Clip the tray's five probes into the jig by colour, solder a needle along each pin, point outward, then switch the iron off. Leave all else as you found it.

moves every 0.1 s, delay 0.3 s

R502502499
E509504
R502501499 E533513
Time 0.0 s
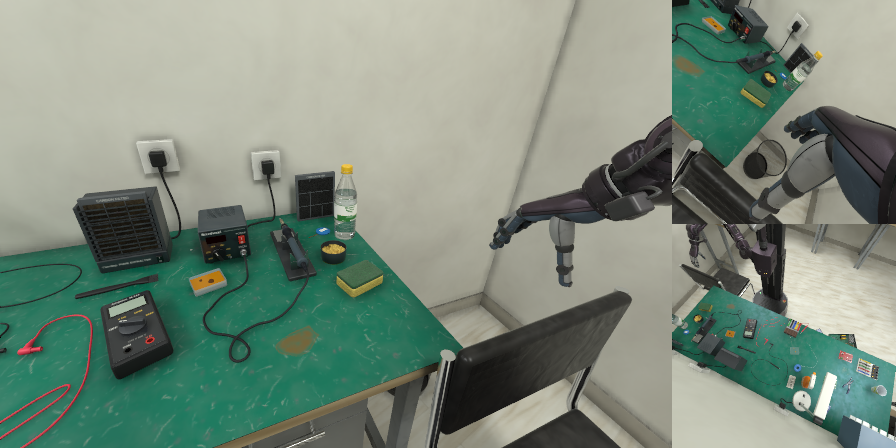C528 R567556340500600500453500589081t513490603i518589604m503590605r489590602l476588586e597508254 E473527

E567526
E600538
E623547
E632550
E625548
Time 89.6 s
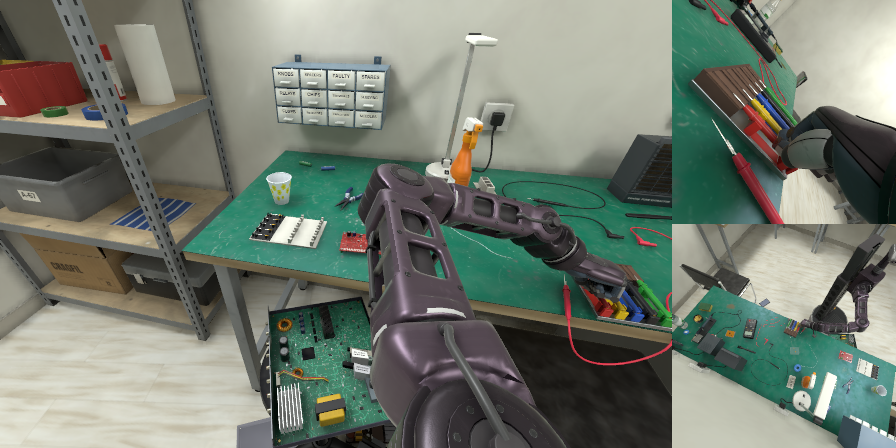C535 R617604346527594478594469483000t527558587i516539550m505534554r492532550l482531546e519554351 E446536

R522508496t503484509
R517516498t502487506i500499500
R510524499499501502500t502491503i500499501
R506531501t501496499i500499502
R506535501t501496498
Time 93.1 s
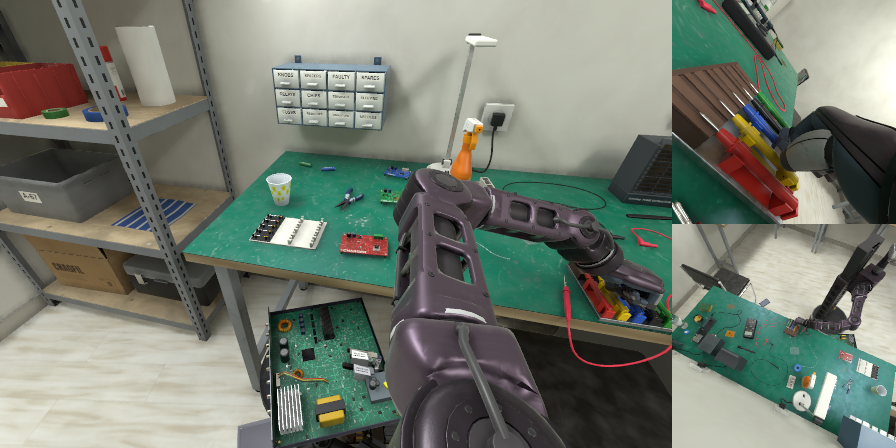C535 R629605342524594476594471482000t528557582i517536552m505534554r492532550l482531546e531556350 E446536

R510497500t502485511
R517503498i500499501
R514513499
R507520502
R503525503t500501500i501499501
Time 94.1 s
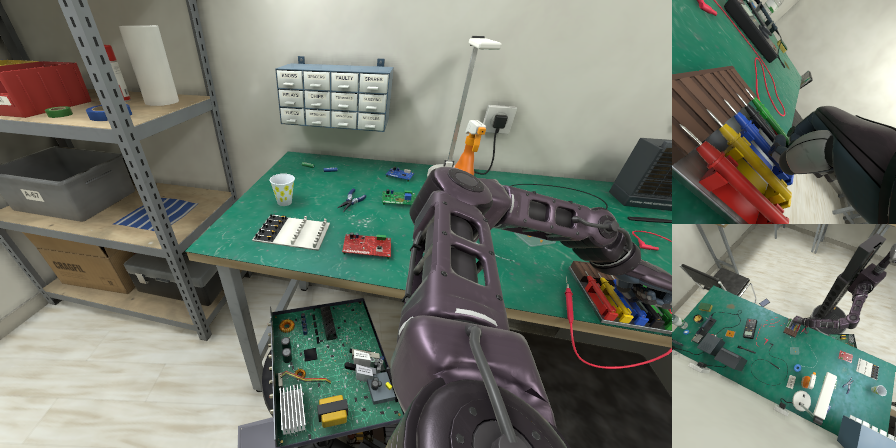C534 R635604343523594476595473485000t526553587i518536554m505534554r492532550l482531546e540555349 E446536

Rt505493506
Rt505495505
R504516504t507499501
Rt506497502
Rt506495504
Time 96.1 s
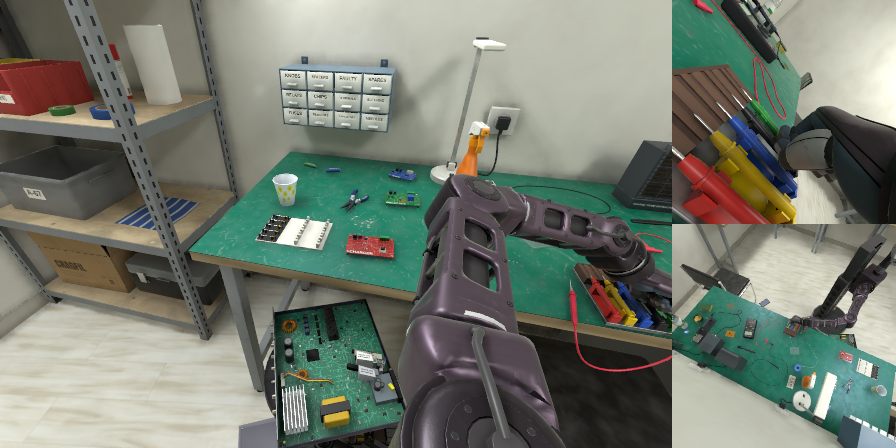C534 R642606341525594477595471485000t529560580i518536554m505534554r492532550l482531546e547557348 E446536

Rt499490509
hold
Rt502494505
Rt502495505
R503517501t503495505
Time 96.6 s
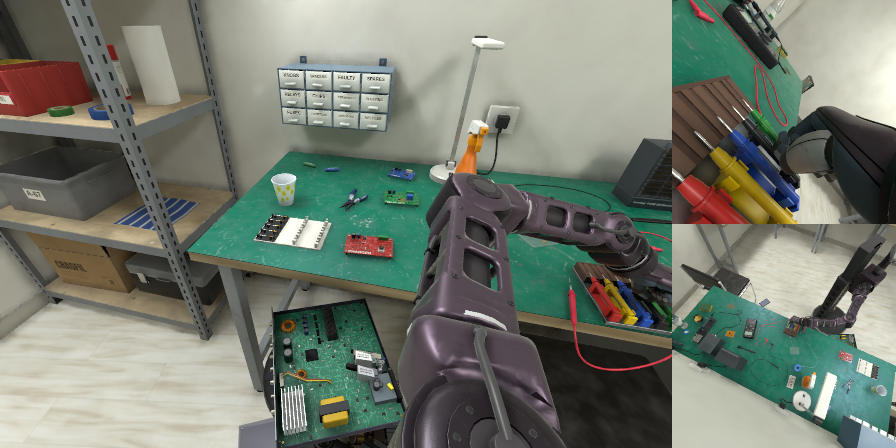C535 R641604342525594479595472486000t526555585i517536553m505534554r492532550l482531546e544556347 E446536

R503516501
R503515502t503495504
R503514502
R502513502t503496504
hold
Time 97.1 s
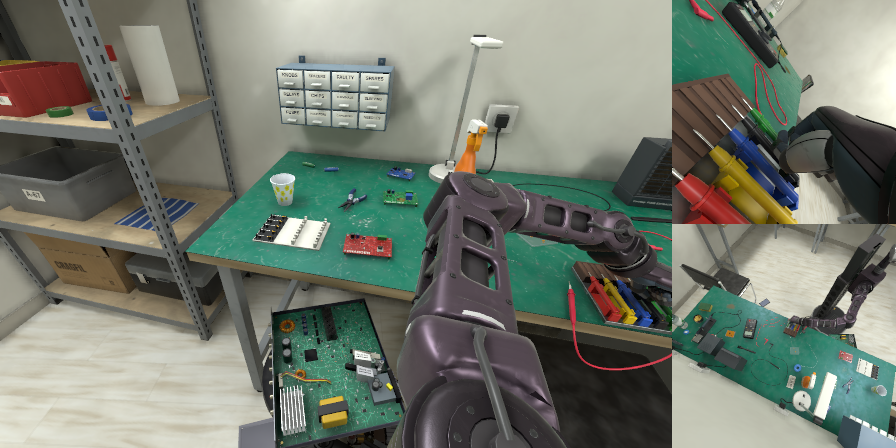C535 R640604342525594478595472486000t528555584i518536553m505534554r492532550l482531546e543556347 E446536

R502512502
R501511502
R502509502
R506504498498502503500
R506496494497503503500
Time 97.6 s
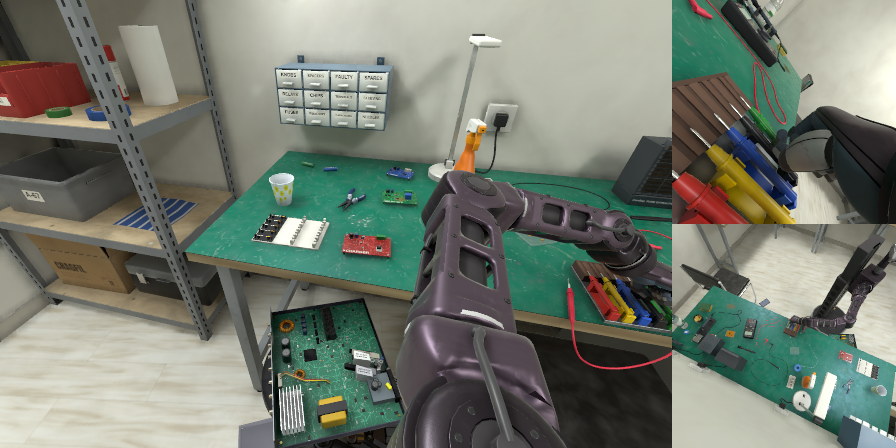C535 R639604341524594478595472486000t529556585i518536554m505534554r492532550l482531546e541555347 E446536

R497487496497503502500
R482480503t499501500
R463481510t498503498e470479507
R454487512e465479506
R460494511t499502498
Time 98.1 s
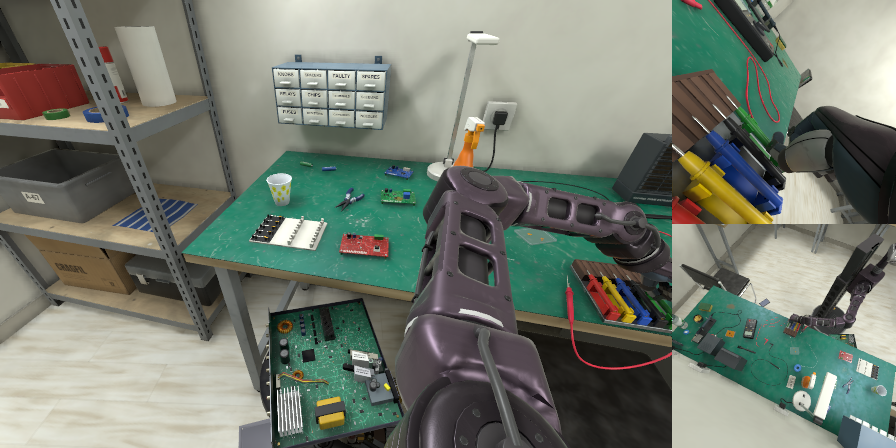C535 R637600338520595475595475483000t531552588i518536554m505534554r492532550l482531546e539554346 E446536

R474498509
R490502506
R499503505
R501503504
hold
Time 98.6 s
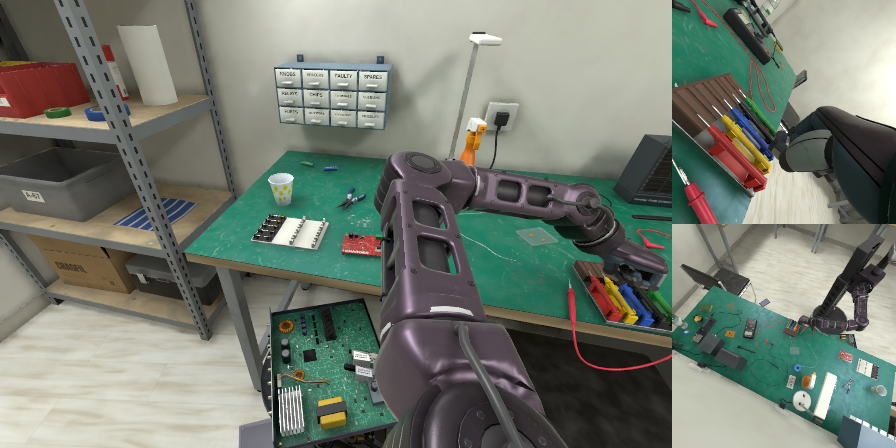C535 R621594341521594474595474483000t529554586i518536554m505534554r492532550l482531546e522550350 E446536

hold
R501496503
R505489502
R516487500
R528490497
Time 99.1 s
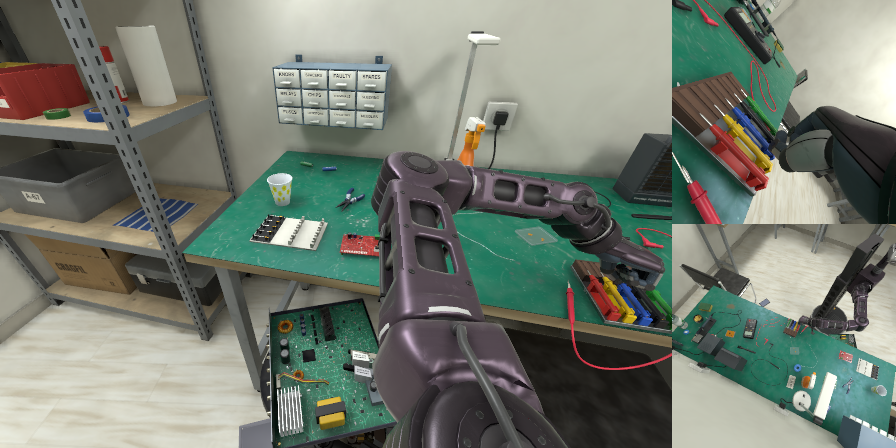C535 R620594341521594474595474483000t529554586i518536554m505534554r492532550l482531546e521550350 E446536

R537497495
R539504495501499499500
R532510497501499499500
R520513499
R508511501
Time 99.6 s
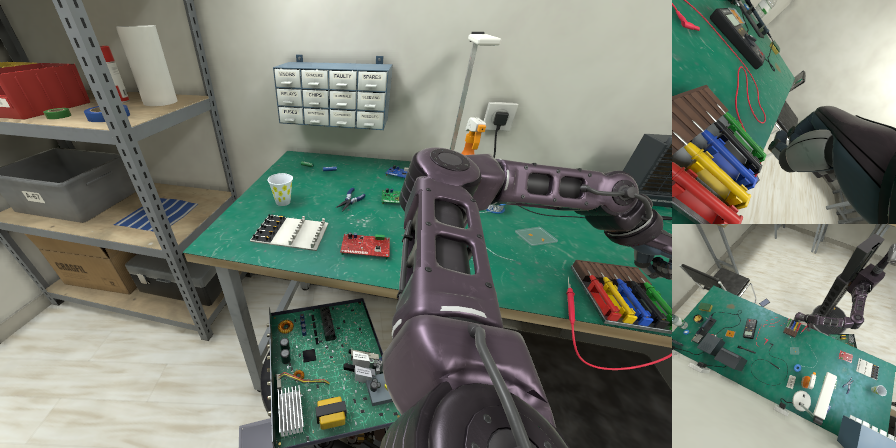C535 R634590338521594474595475483000t529554586i518536554m505534554r492532550l482531546e534548348 E446536

R502506502
hold
hold
hold
R502508504
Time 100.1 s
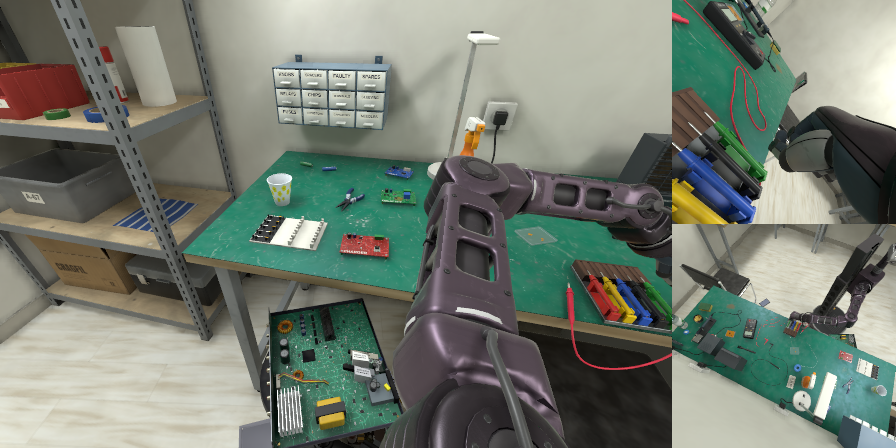C535 R639593337521594475595474484000t529554586i518536554m505534554r492532550l482531546e539550346 E446536

R502512504
R502516504
R501518504
R500519504
R500518504
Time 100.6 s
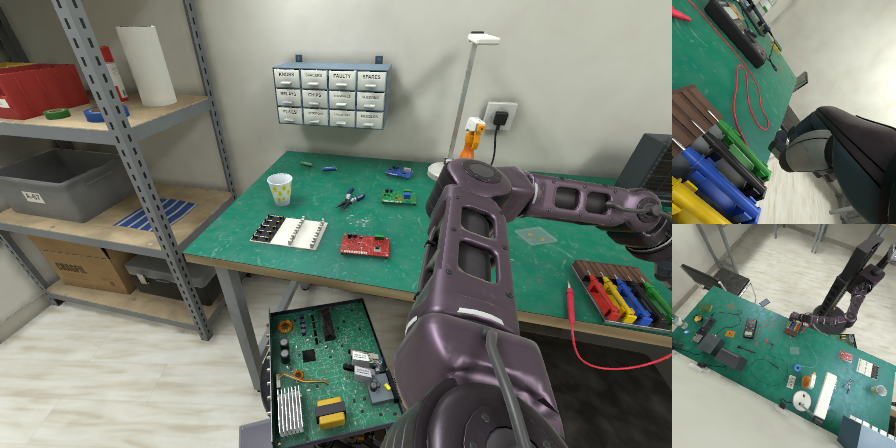C535 R640596337521594475595474484000t529554586i518536554m505534554r492532550l482531546e540552346 E446536

R500518504
R500519504
R500518504
R500517504e511496496
R502519504
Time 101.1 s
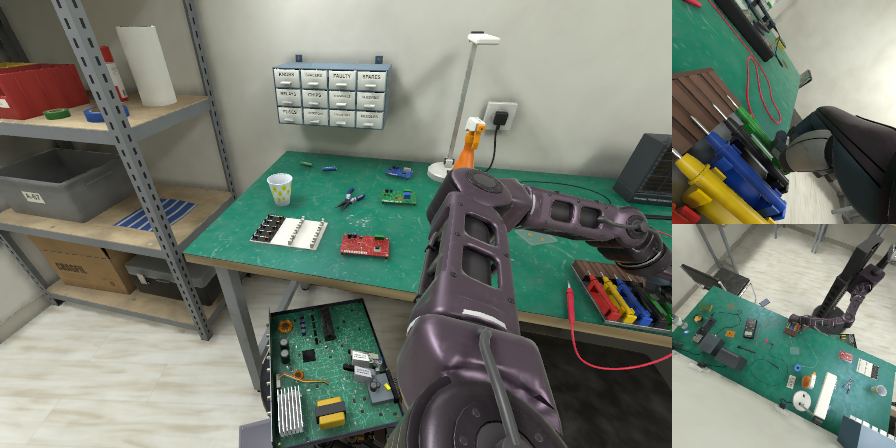C535 R640603337522594475595474484000t529554586i518536554m505534554r492532550l482531546e541554346 E446536

R502522504
R502524504500500502500
R503526504
Rt500494506
Rt500493507
